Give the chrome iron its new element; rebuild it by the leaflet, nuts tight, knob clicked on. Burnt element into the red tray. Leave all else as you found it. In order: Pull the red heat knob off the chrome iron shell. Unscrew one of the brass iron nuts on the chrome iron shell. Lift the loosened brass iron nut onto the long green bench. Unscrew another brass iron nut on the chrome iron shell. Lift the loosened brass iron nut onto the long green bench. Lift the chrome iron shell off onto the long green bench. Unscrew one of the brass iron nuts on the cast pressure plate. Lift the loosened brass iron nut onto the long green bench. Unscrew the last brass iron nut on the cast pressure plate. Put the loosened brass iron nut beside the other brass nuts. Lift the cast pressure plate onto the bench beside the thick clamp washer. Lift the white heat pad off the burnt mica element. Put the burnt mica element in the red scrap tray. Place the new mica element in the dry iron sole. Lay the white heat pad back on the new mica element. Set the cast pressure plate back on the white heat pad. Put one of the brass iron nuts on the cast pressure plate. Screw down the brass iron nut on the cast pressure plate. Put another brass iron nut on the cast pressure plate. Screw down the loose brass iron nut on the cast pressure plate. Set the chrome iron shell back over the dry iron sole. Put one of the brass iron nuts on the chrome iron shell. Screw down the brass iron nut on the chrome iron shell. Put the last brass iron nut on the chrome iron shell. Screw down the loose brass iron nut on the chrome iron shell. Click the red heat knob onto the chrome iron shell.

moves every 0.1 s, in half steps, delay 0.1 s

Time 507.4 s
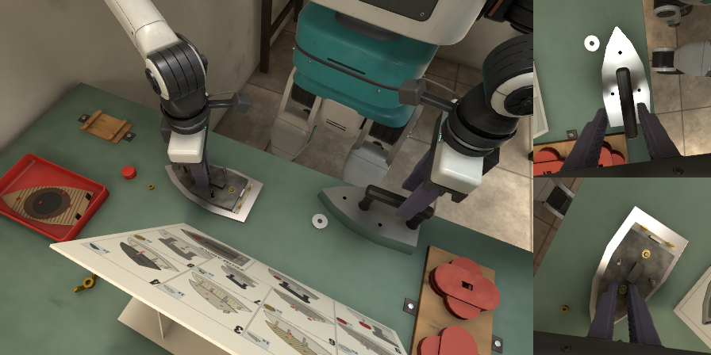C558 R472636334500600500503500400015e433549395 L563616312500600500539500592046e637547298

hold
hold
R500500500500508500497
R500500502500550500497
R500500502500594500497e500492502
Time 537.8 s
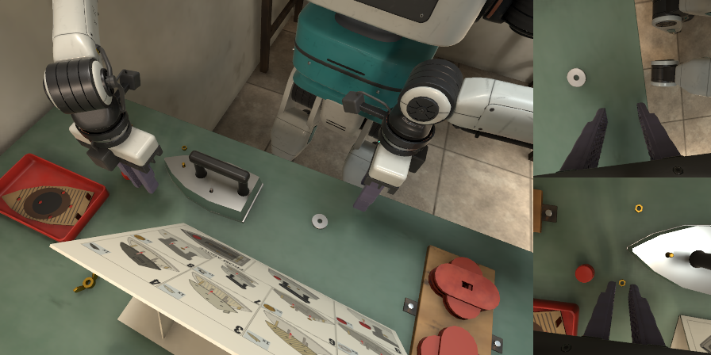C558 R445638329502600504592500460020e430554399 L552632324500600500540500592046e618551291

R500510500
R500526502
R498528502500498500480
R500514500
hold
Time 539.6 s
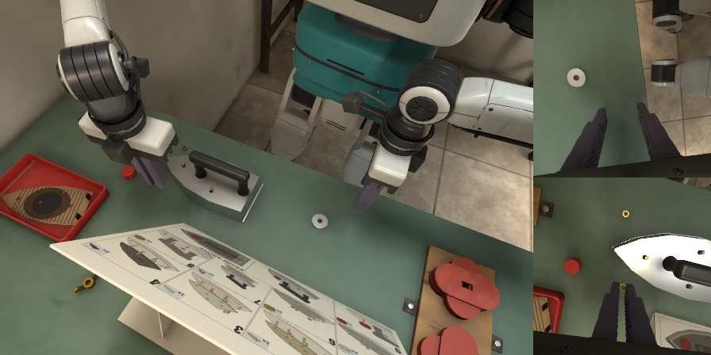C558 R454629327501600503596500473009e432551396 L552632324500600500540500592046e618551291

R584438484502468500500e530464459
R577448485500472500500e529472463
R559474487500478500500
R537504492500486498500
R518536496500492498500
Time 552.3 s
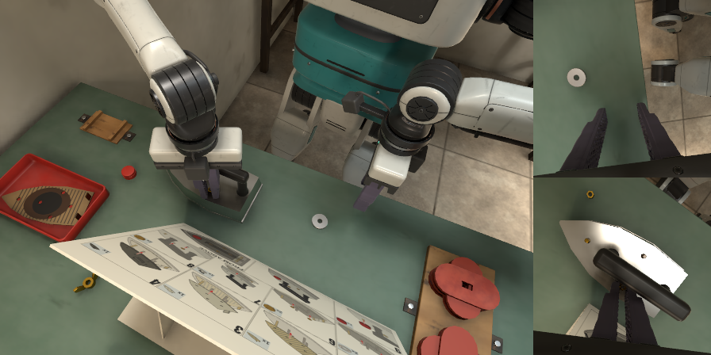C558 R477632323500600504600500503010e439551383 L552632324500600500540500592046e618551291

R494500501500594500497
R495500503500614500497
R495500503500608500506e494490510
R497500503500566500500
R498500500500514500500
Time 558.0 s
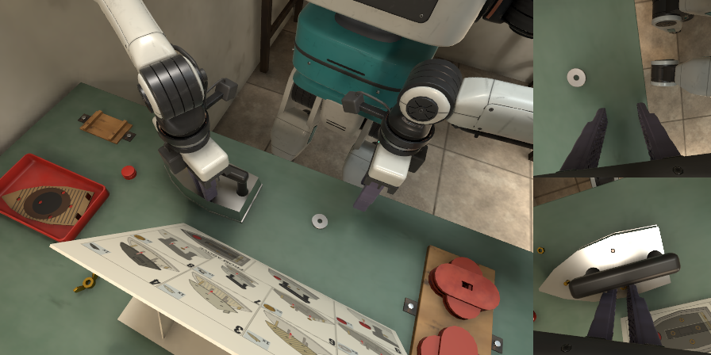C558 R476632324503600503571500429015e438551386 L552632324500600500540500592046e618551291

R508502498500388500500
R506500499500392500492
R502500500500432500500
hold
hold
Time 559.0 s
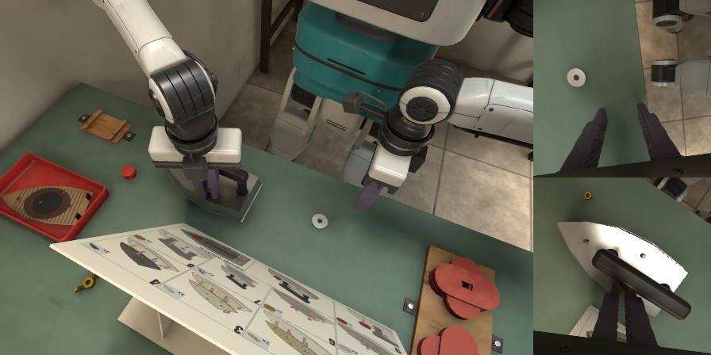C558 R477632323500600504600500495009e439552384 L552632324500600500540500592046e618551291

R495500503500612500497
R495500503500608500506
R497500503500568500500
R498500500500514500500
R502500498500454502500
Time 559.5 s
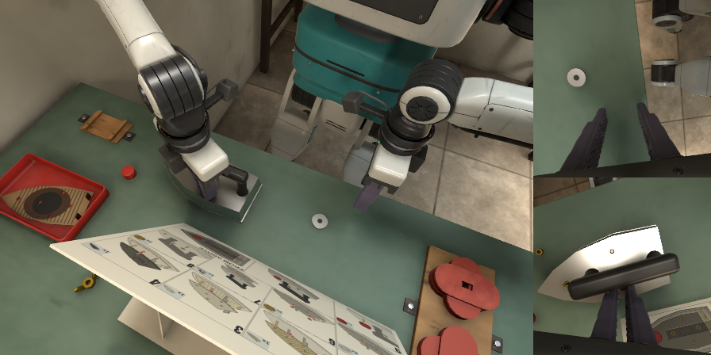C558 R476632324503600502566500425015e438550386 L552632324500600500540500592046e618551291

R505500497500406502500
R506500499500386500500e508500488
R506500499502392500492
R504500499500434500500
R502500500500476500500
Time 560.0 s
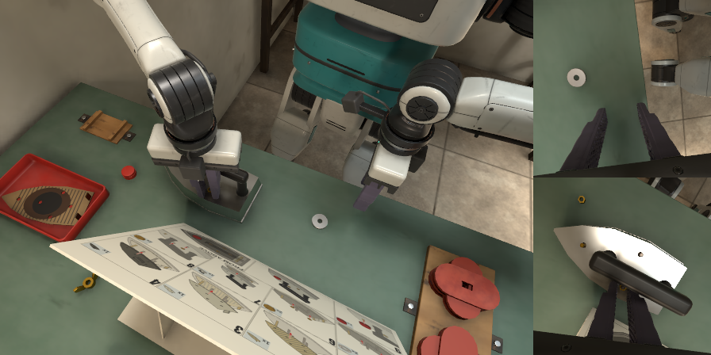C558 R477632323500600504600500499015e439551384 L552632324500600500540500592046e618551291

hold
R500500500500508500500
R496500501500550500500
R494500501500594500496
R494500501500614500500e494494510
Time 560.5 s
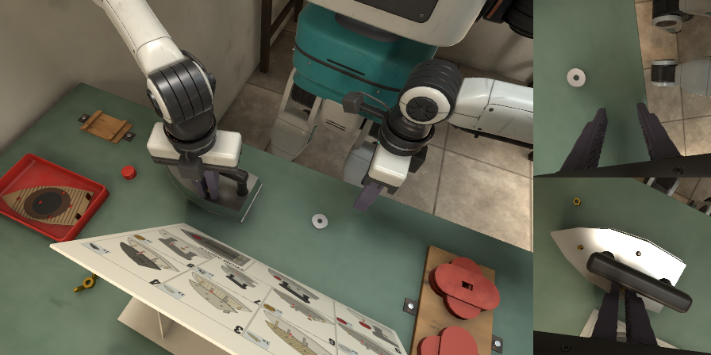C558 R477632323501600504597500477009e439551384 L552632324500600500540500592046e618551291

R495500503500608500510
R497500503500568500506
R498500500500514500500
R502500498500454502500
R505500497500406500500
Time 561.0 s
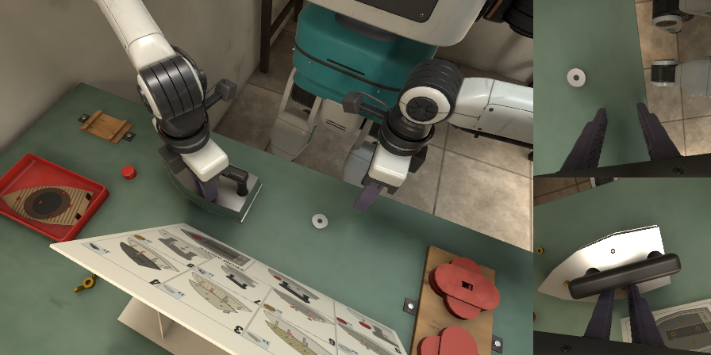C558 R476632324503600503571500429019e438550386 L552632324500600500540500592046e618551291

R505500497500386500500e508502488
R506500499500392500492
R504500501500434500500
R500500502500476500500
hold
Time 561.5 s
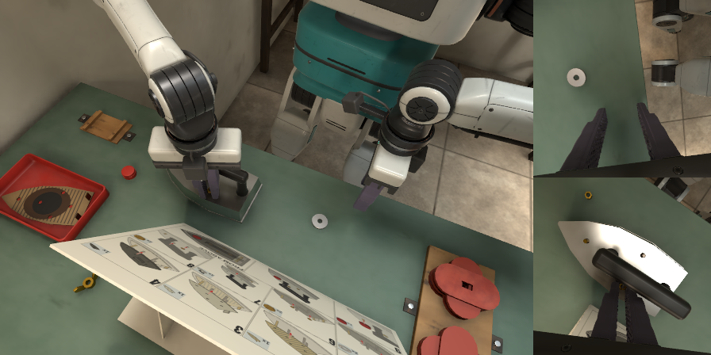C558 R477632323500600504600500502010e439551384 L552632324500600500540500592046e618551291

R498500500500508500500
R496500501502550500492
R495500503502596500500
R495500503500614502500e494488511
R495500505500608502510
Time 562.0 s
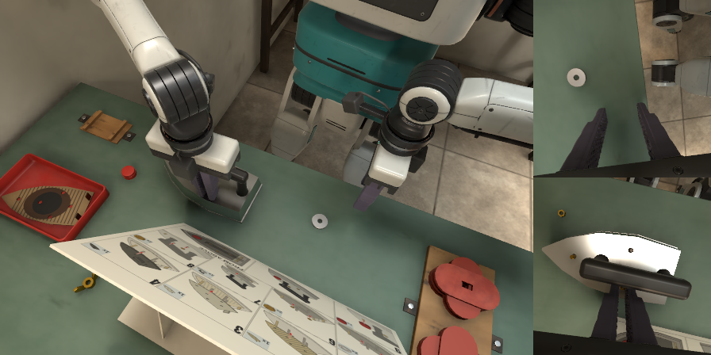C558 R476632323502600504590500456010e439552385 L552632324500600500540500592046e618551291

R497500503500566500505
R500500502500514500500
R502500500500454500500
R505500497500406500500
R505500497500386500500
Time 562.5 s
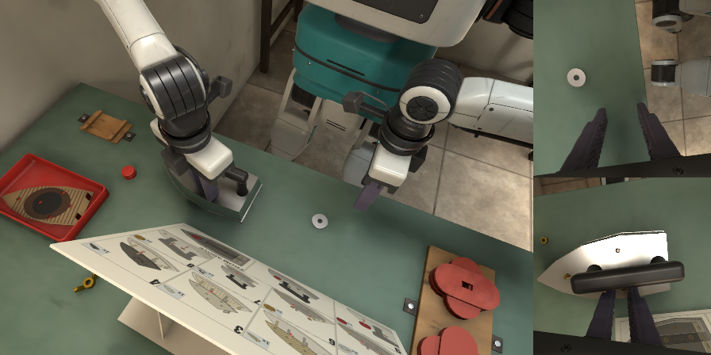C558 R476632324502600503582500443015e438550386 L552632324500600500540500592046e618551291

R505500497500392500492
R504500499500432500500e505498493
hold
hold
R500500500500508500497
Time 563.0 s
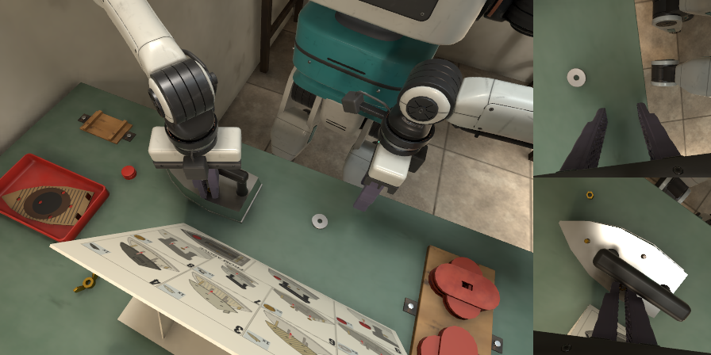C558 R477632323500600504600500503009e439551384 L552632324500600500540500592046e618551291

R496500501500550500497
R494500501500594500497
R494500501500614500497e495494507
R495500503500608500506
R497500503500566500500
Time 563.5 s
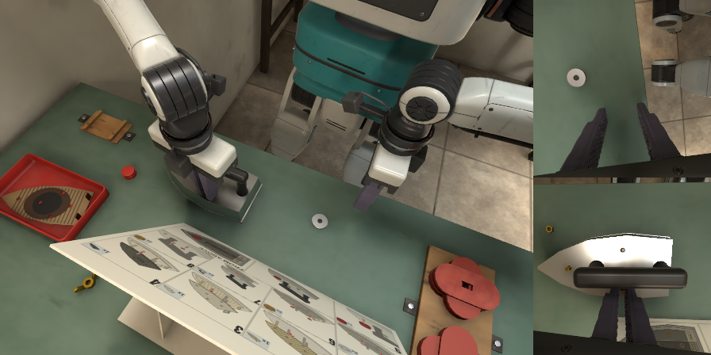C558 R476632323502600503579500438009e438551385 L552632324500600500540500592046e618551291

hold
hold
R500500500500500500500
hold
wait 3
R502500498500452500500
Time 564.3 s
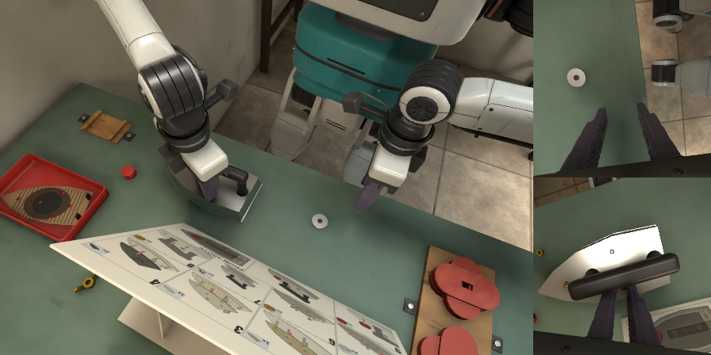C558 R476632324503600503565500424015e437550386 L552632324500600500540500592046e618551291

R503500495500404500500
R505502497500386500500
R504502499500392500492e510496488
R502500500500432502500
hold
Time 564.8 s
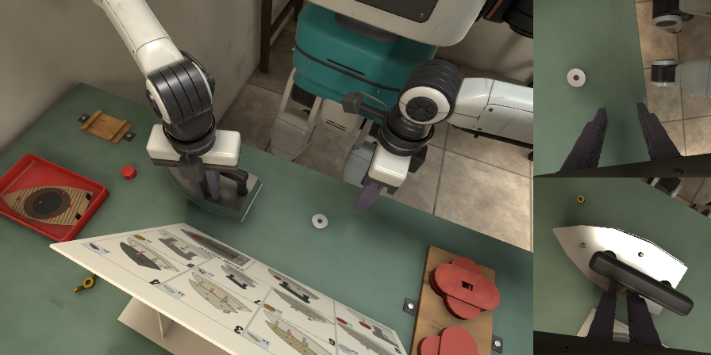C558 R477633323500600504600500498015e439551384 L552632324500600500540500592046e618551291

R500498500500496500500
R498498500500508500500
R496498501500550500497
R494498501500594500497
R494498501500614500497
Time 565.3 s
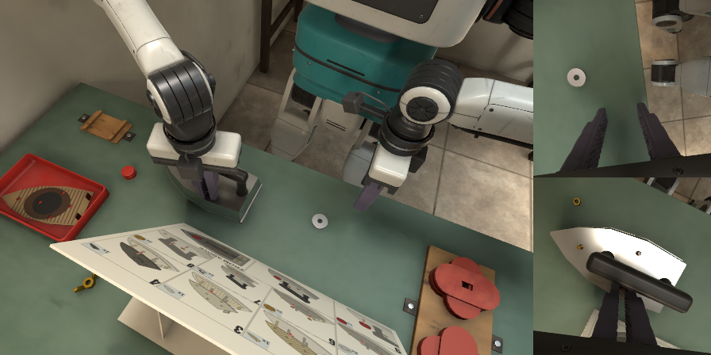C558 R477632323501600504597500477009e439551384 L552632324500600500540500592046e618551291

R495498503500608500506
R497498503500566500500
R498498500500514500500
R502498498500454502500
R503498497500408502500
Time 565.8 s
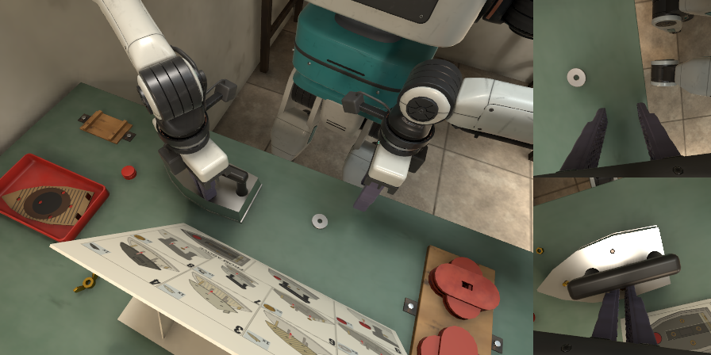C558 R476632323503600503570500429014e438551386 L552632324500600500540500592046e618551291

R506502499500388500500e508502488
R506502499500392500492
R504500499500432500500
R502500500502476500500
hold
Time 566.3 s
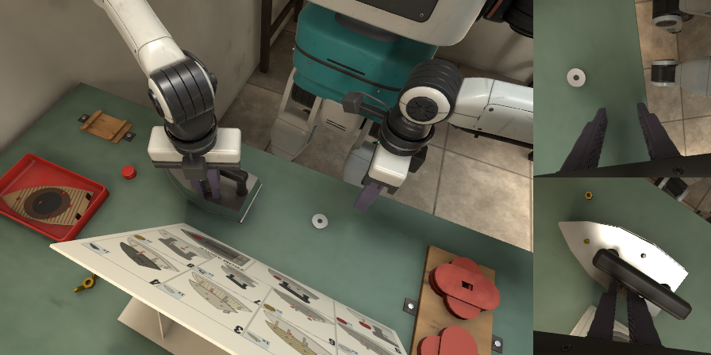C558 R477632323500600504600500502015e439551384 L552632324500600500540500592046e618551291

R500502500500500500500
hold
hold
hold
R498500500500508500500
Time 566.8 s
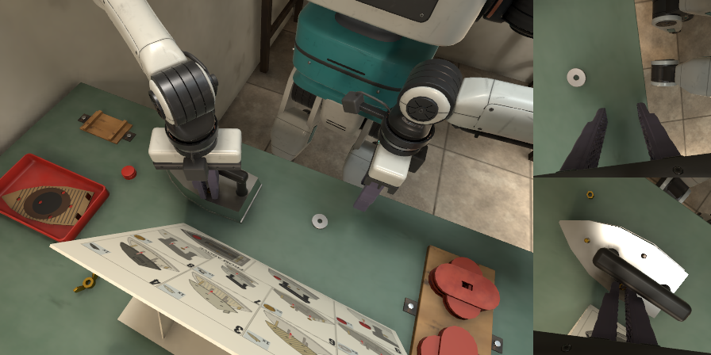C558 R477632323500600504600500503010e439552383 L552632324500600500540500592046e618551291

R496500501500550500496
R494500501500594500500
R495500503500614500500e494492510
R495500503500608500510
R497500503500566500506
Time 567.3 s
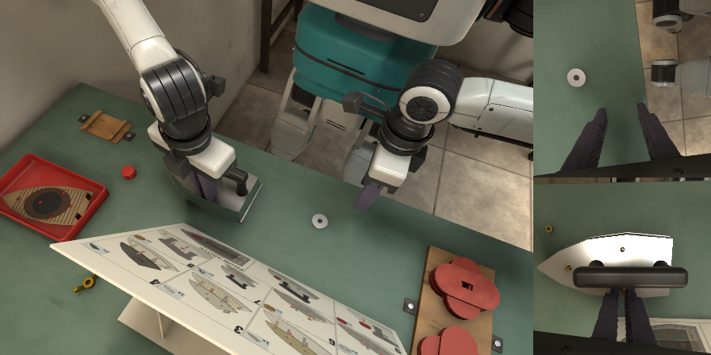C558 R476632323503600503578500438009e438551385 L552632324500600500540500592046e618551291

R498498500500514502500
R502500500500454502500
R503500497500406500500
R505500497500386500500
R506500499500392500492e508496490
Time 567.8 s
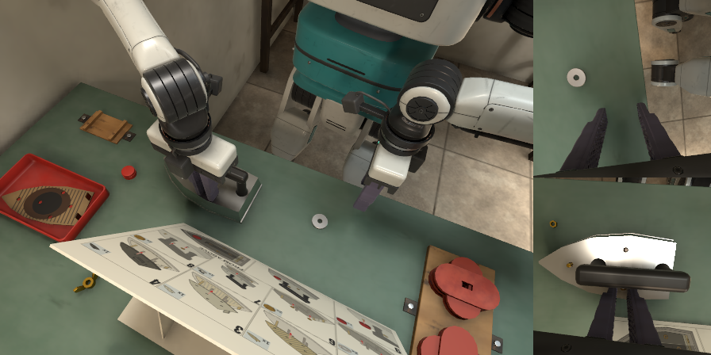C558 R476632323501600504593500462015e438551385 L552632324500600500540500592046e618551291

R506500499500432500500
hold
R500500500
R500500500500508500500
R496500501500550500490
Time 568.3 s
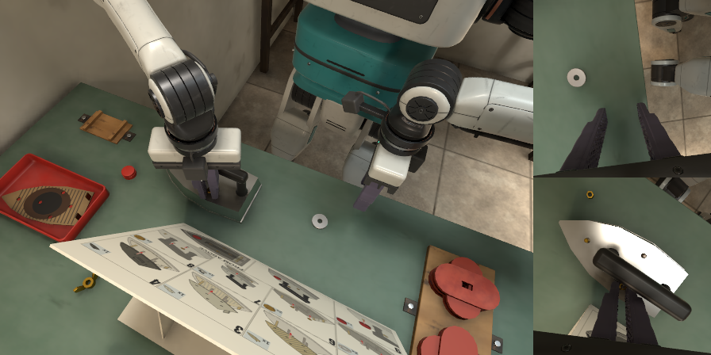C558 R477632323500600504600500502010e439551384 L552632324500600500540500592046e618551291

R494500501500594500500
R495500503500612500500
R495500503500608500510
R497500503500566500505
R500500502500514500500
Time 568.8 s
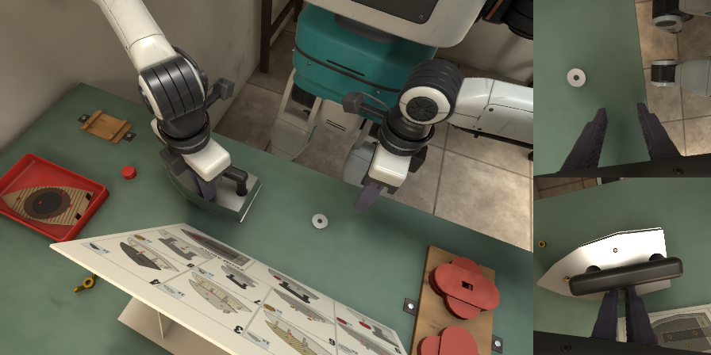C558 R476632324503600503568500427010e438551386 L552632324500600500540500592046e618551291

R502500500500454500500
R505500497500406500500e508500488
R505500497502388500500
R506500499500392500492
R504500499500432500500
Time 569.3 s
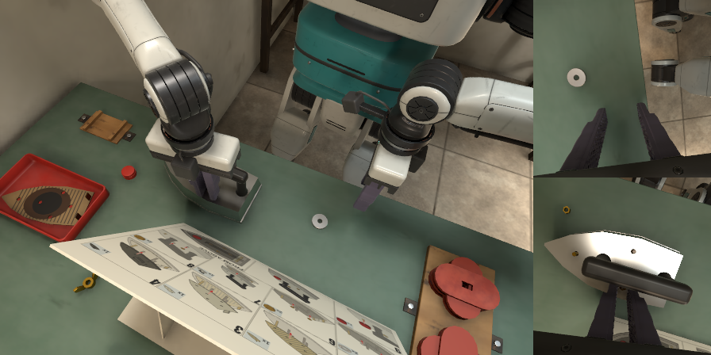C558 R477632323501600504598500482010e439551384 L552632324500600500540500592046e618551291

R502500500500476500500
hold
R500500500500510500497
R498500500500550500497
R494500501500594500497e495494507
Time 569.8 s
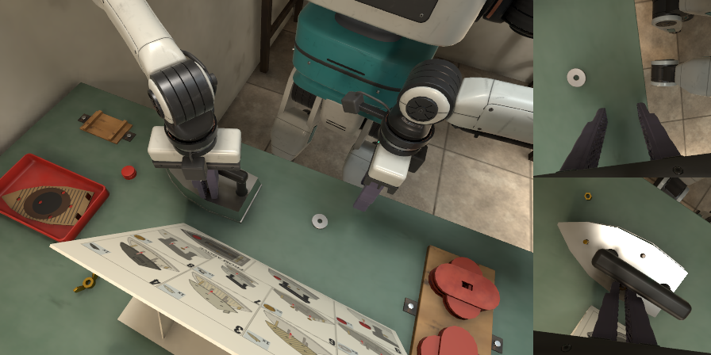C558 R477632323500600504600500495009e439552384 L552632324500600500540500592046e618551291

R494500501500614500497
R495500503500608500506
R497500503500566500500
R500500500500514500500
R502500498500454500500
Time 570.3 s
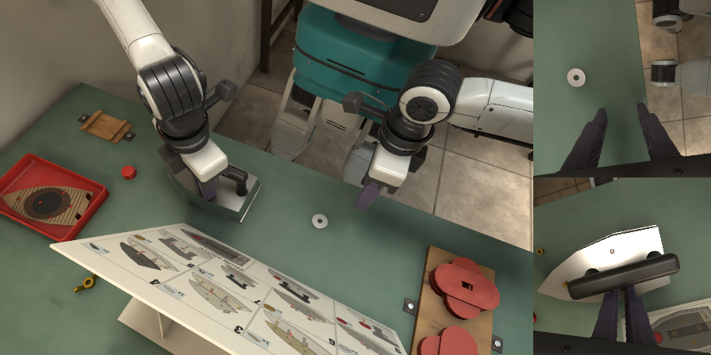C558 R476632324503600503566500425009e438551386 L552632324500600500540500592046e618551291

R503500497500406500500e508500488
R505500497500388500500
R506502499500392500492
R504502499500432500500
hold
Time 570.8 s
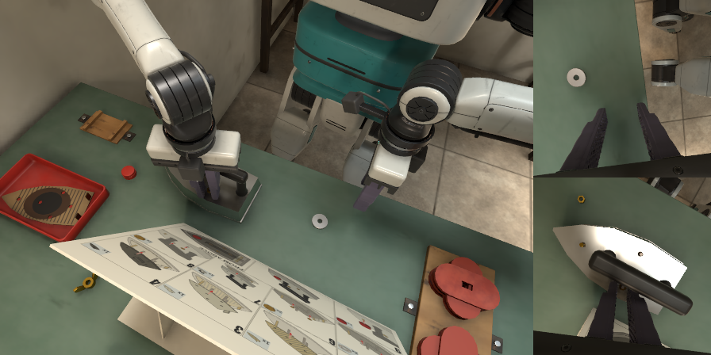C558 R477633323500600504600500498015e439552384 L552632324500600500540500592046e618551291

hold
R500500500500500500500
hold
R500500500500508500497
R496498501500550500497
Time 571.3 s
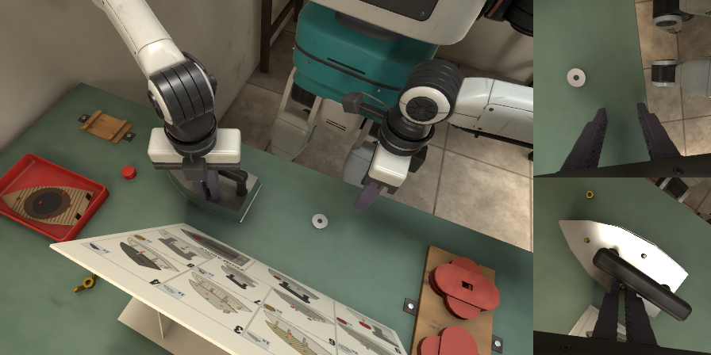C558 R477633323500600504600500502009e439552384 L552632324500600500540500592046e618551291

R494498501500594500497e495494507
R495498503500612500497
R495498503500608502506
R497498503500568500500
R500498502500522500500
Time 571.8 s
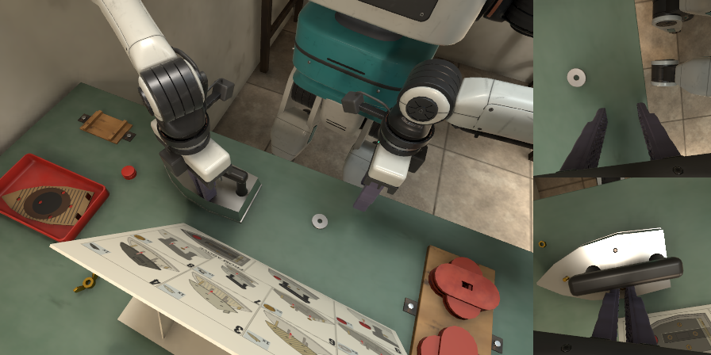C558 R476633324503600503568500427009e438551386 L552632324500600500540500592046e618551291

R500498500
hold
hold
hold
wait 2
R502502500500452500500e505494495
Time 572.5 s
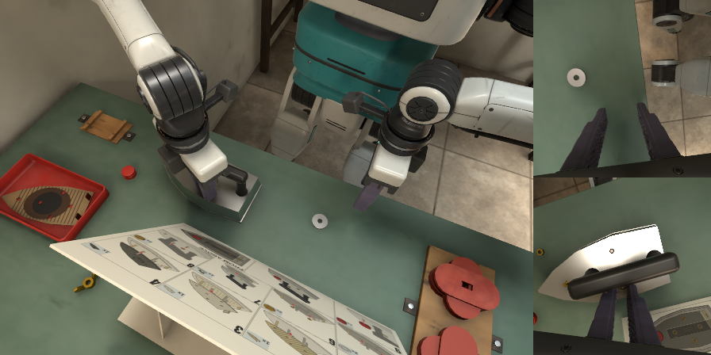C558 R476632324503600503565500424015e438551386 L552632324500600500540500592046e618551291

R503504497500404500500
R505502497500386500500
R506500499500392500492
R504500499500432500500
hold
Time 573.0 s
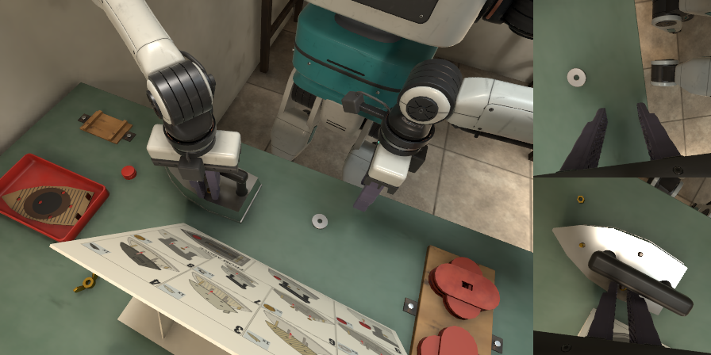C558 R477633323500600504600500498015e439552384 L552632324500600500540500592046e618551291

hold
R498500500500508500500
R496500501500550500500
R494500501500594500496
R492500502500614500500e492490512
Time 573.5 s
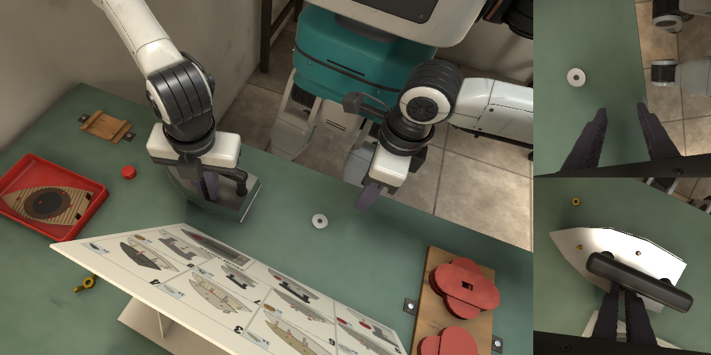C558 R477633323501600504597500476010e439552384 L552632324500600500540500592046e618551291

R495500503500608500510
R497500503500566500506
R498500500500514500500
R502500498500454500500
R505500497500408500500
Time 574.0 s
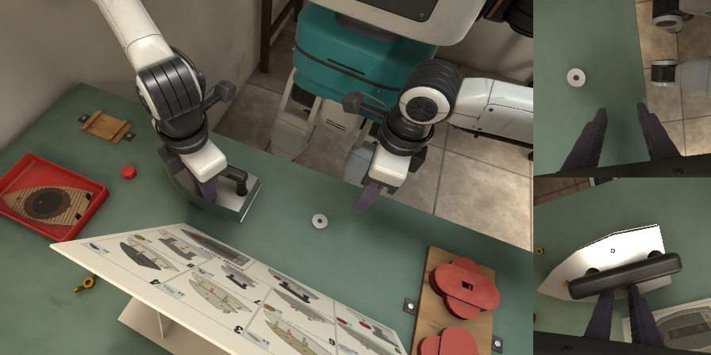C558 R475633324503600503570500428019e437551386 L552632324500600500540500592046e618551291

R506500499500390502500
R506500499498394500500
R504500499500432500500
R502500500500476500485
R500500500500496500500
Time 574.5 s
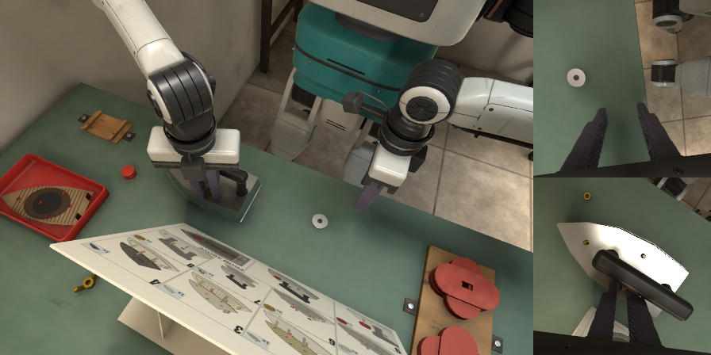C558 R477633323500600504600500501010e439552384 L552632324500600500540500592046e618551291

Re502490500
hold
R500500500
hold
hold
R498500500500532500500
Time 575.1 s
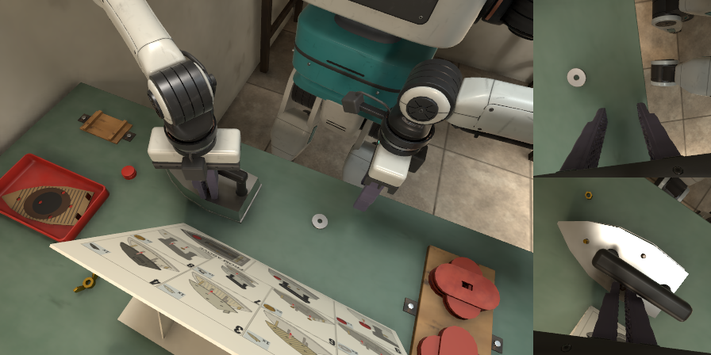C558 R477633323500600504600500501009e439551384 L552632324500600500540500592046e618551291

R496500501500560500500
R496500501500544500500
hold
R500500500500502500500
hold
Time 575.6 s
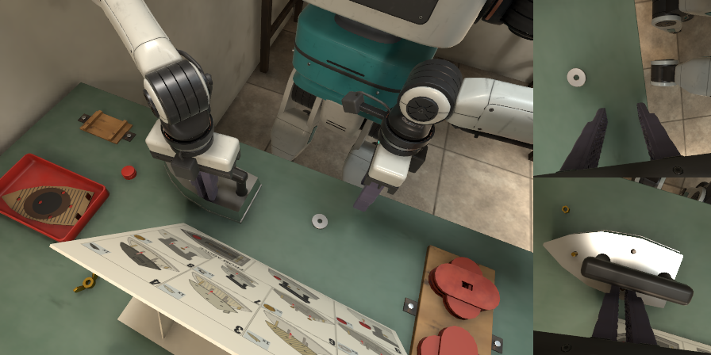C558 R476633323501600504596500472009e439551385 L552632324500600500540500592046e618551291

hold
R498500500500532500500
R496500501500560500500
R496500501500544500500
hold
